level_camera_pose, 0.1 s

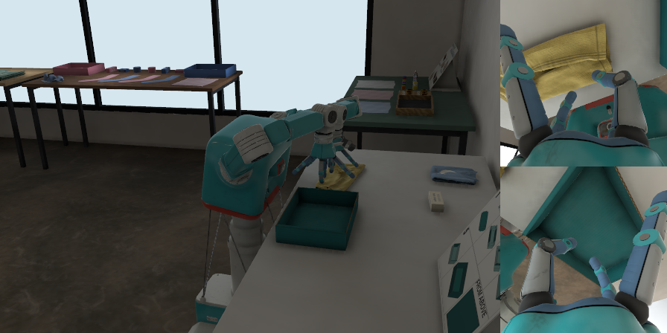R 216 638 1554, 0 100 -1, -28 -1 -96, 32, tips 0 -23 123, 97 0 108, 0 23 123, -96 0 109. L 278 694 1790, -6 100 4, -5 4 -100, 37, tips 0 25 123, 96 0 108, 0 -25 123, -91 0 113. Base. Camera 781, -1 35 94, 100 4 0
R554659638500600499472499404032t500500500i500500500m500500500r500500500 L570673697494600504495504400037t500500500i500500500m500500500r500500500 B500500500

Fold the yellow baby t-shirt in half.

R554659639500600499472499404032 L568675692497600503482502402037r497500497
